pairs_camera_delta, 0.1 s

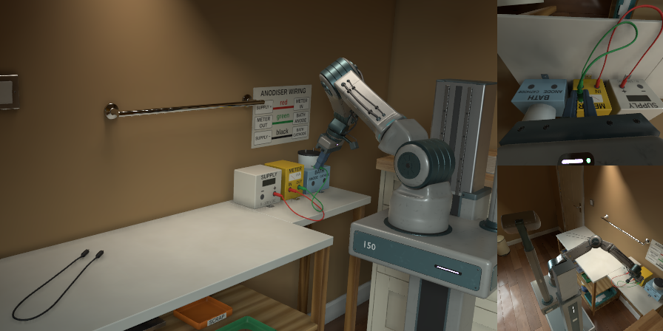R 260 -1 2019, -37 81 45, -61 16 -78, 10. Base. Camera 1341, 3 -97 -22

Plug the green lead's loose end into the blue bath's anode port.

position x=+29 y=+11 z=+39 rotation rx=+0.3 ry=+5.2 rz=+1.3 grip=-10
